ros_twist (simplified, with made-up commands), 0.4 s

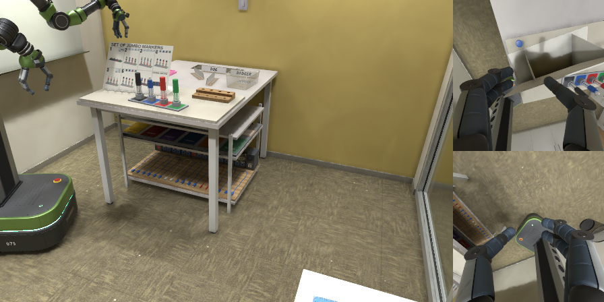R 393 -391 1002, 0 0 -100, -76 -65 0, 42, tips 0 -30 146, 12 29 147, -12 29 147. L 569 520 1066, 10 -9 -99, 75 -65 14, 50, tips 0 34 145, 12 -33 147, -12 -33 147. Base. Camera 1029 -1839 1437, 8 89 -45, 100 -8 2

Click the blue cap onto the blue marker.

right_twist: {linear: {x: 0.000, y: 0.000, z: 0.000}, angular: {x: 0.00, y: 0.00, z: 0.00}}
right_gripper: {position: 0.042}
right_thumb: {thumb_x: 0.000, thumb_y: 0.000, thumb_z: 0.000}
right_index: {index_x: 0.000, index_y: 0.000, index_z: 0.000}
right_middle: {middle_x: 0.000, middle_y: 0.000, middle_z: 0.000}
left_twist: {linear: {x: 0.013, y: 0.048, z: -0.225}, angular: {x: 0.00, y: 0.00, z: 0.08}}
left_gripper: {position: 0.050}
left_thumb: {thumb_x: 0.000, thumb_y: 0.000, thumb_z: 0.000}
left_index: {index_x: 0.000, index_y: 0.000, index_z: 0.000}
left_middle: {middle_x: 0.000, middle_y: 0.000, middle_z: 0.000}
cmd_vel: {linear: {x: 0.000, y: 0.000}, angular: {z: 0.000}}
